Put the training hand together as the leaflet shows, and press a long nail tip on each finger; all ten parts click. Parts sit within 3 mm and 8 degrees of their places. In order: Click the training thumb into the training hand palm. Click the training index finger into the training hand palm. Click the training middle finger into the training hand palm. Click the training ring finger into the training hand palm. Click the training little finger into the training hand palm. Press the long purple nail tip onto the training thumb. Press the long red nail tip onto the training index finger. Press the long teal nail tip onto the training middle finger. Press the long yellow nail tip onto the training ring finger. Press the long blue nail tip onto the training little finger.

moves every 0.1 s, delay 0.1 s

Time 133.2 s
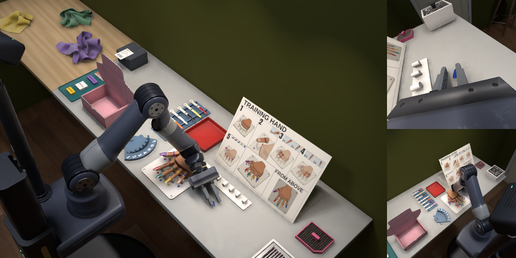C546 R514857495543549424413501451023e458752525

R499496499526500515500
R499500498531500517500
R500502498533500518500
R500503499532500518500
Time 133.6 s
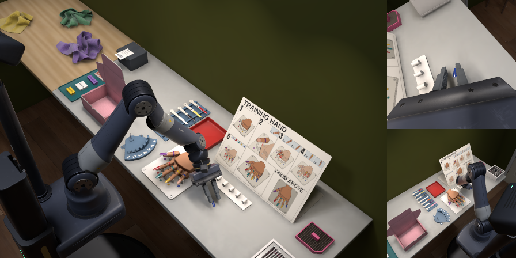C546 R513855495530578445412500452023e450740513

R501502499531500517500
R500501500527500514500
R499500501521500511500
R499500501515499508500
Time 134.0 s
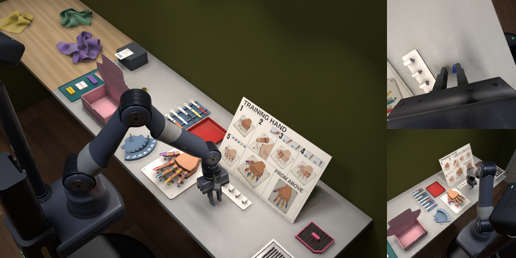C546 R514856495508599485412500452023e450737499

R499500501509499504500
R499500500504500502500
R499500500
hold
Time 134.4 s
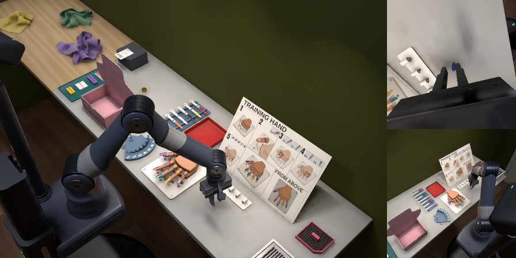C546 R513856496501600500412501452023e452739495

hold
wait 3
R498500500500504500497
R497500502500510500496
R496500503500515500500
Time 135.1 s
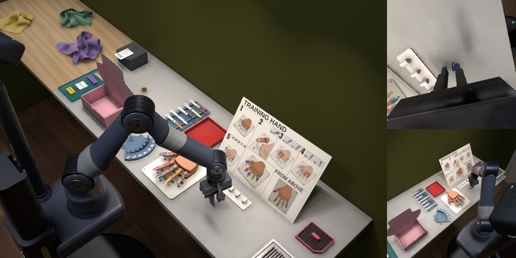C546 R513856496500600500410500456019e452739495

R495502504500518500500
R495508503500515500500
R497514502500508500500
R499513501500503500500
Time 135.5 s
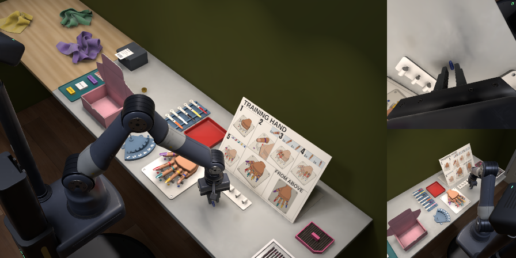C546 R511859497500600500403500477019e452739496

R499508500
R499505500
R499504500
hold
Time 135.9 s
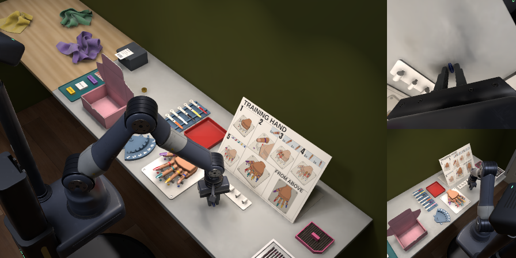C546 R511862497500600500402500478019e454741496

hold
hold
R499503500500500500497
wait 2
R501503500500500499497
hold
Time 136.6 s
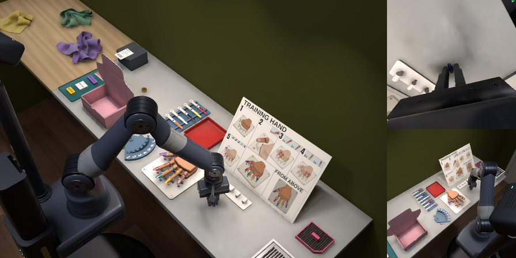C546 R511862497500600500402500478016e455741496

R502503500500500499497
hold
R501503500500500499497
hold
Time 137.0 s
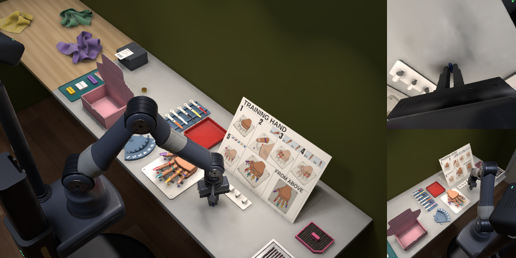C546 R511862497500600500402500478011e455741496

hold
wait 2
R500491500
R498478501499502500500
R488464507499508500500
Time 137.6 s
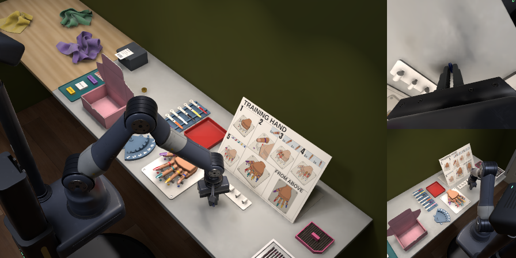C546 R511860497500600500402500478010e454740496

R475460514499516500500
R462472521499524500500
R454489525499529501500
R452498526499531501500
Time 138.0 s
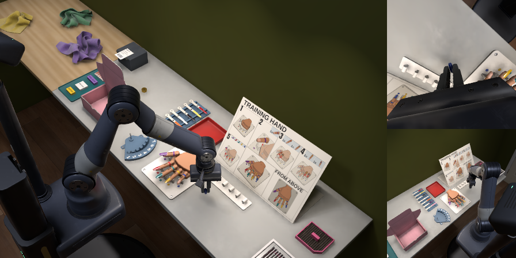C546 R504847502500600498400500496010e440730499

R453501526499531501500
R460504522500526501500
R470507517500520501500
R483509510500512501500
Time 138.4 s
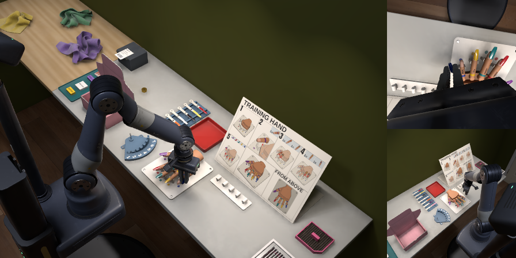C546 R482846514498600497410500544010e428725503

R493510504
R498506500
hold
R500500500
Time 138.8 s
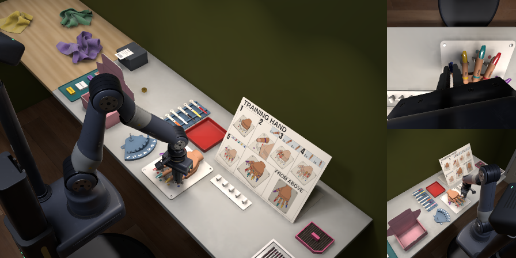C546 R477850516497600496415499553010e428725504

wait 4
R500500500
hold
hold
R500500499
hold
hold
R500500500
hold
hold
R500502500498499497500
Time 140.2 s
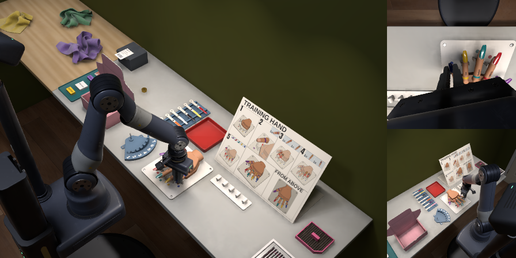C546 R477850516497600497415499553010e429726504

R500505501497498495500
R500506501498499496500
R500505500
R500504499
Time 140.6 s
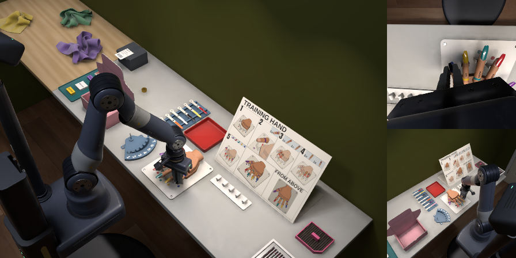C546 R478852517502600494414505552010e429726505

hold
R500502500
hold
hold
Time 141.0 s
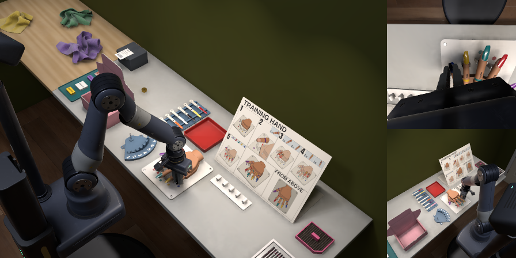C546 R478853517502600494415505552010e429726505

R499502500500500500497
hold
R499504500
R500506500
R500507500
R500508500
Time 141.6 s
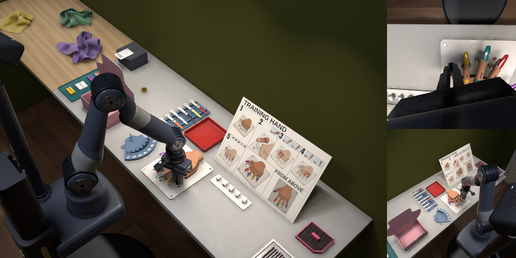C546 R478853517503600494415506552010e430726506

hold
hold
R499504500
R499500500
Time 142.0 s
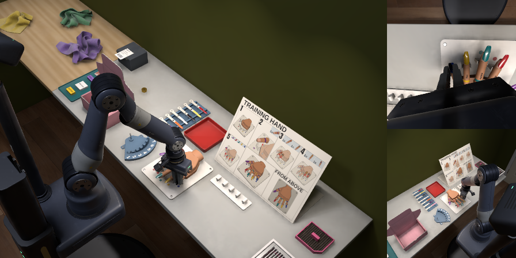C546 R478853517503600494415506552010e430726506

hold
hold
R500500500500500500500
hold
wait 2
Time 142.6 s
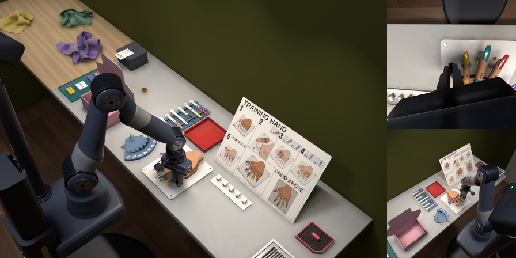C546 R478853517503600493415506552010e430726506

hold
hold
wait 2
R500500500500500500506
hold
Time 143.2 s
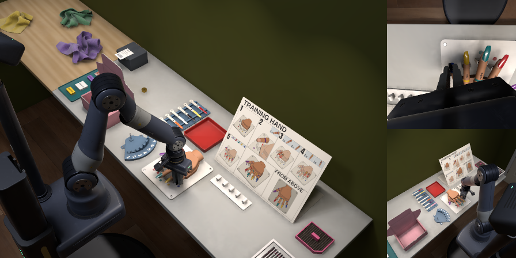C546 R478853517503600493414506552010e430726506

hold
hold
R499487499
R497473500500500500540
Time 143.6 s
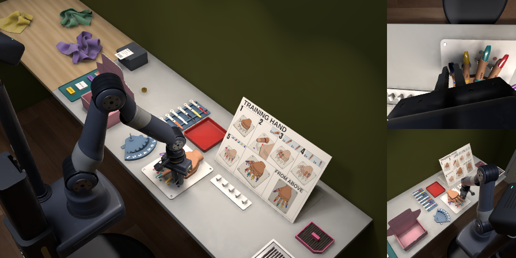C546 R478853517502600493414506552016e430726506

R486458500500500500540
R475451500500500500540
R470455500500500500540
R471464500500500501540
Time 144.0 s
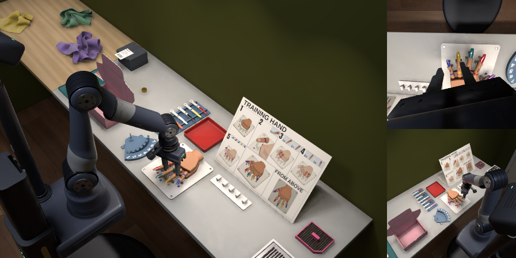C546 R471835517503600493414506551047e413720501

R479478500500500501540
R488488500500500501539
R495494500
hold
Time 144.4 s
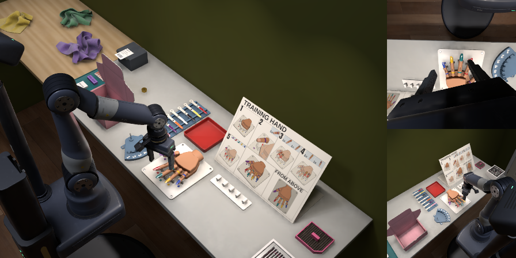C546 R463826517502600493414506551083e398718496

hold
hold
hold
hold
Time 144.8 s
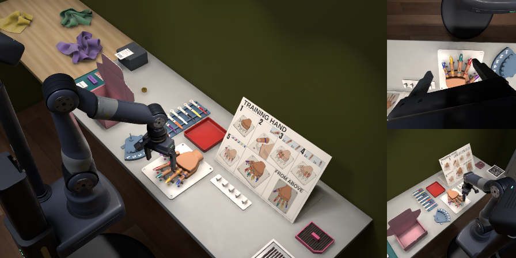C546 R463826517502600493414505551100e397718496

hold
hold
hold
hold
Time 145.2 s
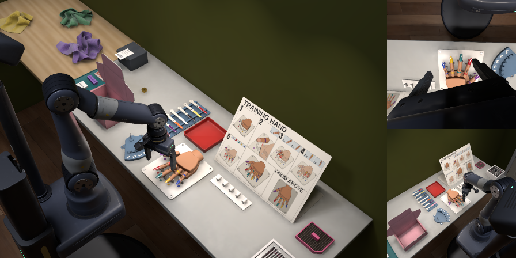C546 R463826517502600493414505551100e398718496

hold
hold
hold
hold
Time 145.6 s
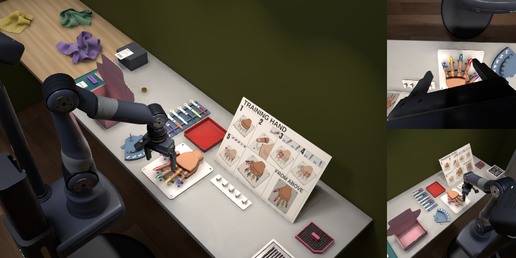C546 R463826517502600493414505551100e398718496

done
